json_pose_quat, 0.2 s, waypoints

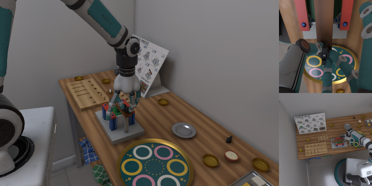R 426 226 969, 0 0 -100, 75 -66 0, 13, tips 0 -16 146, 89 -29 145, 9 9 146, -4 14 146, -89 -29 145. Base. Camera 282 -432 1416, 25 84 -49, 96 -27 3
{"arm": {"position": [0.426, 0.226, 0.969], "rotation": [0.001, 0.912, 0.411, -0.001], "gripper": 0.013, "thumb": [0.000, -0.016, 0.146], "index": [0.089, -0.029, 0.145], "middle": [0.009, 0.009, 0.146], "ring": [-0.004, 0.014, 0.146], "little": [-0.089, -0.029, 0.145]}, "base": [0.000, 0.000, 0.000]}

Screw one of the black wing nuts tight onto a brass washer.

{"arm": {"position": [0.426, 0.227, 0.970], "rotation": [0.001, 0.914, 0.405, -0.001], "gripper": 0.000, "thumb": [0.002, 0.005, 0.133], "middle": [-0.009, -0.003, 0.133], "ring": [-0.013, -0.010, 0.136]}}
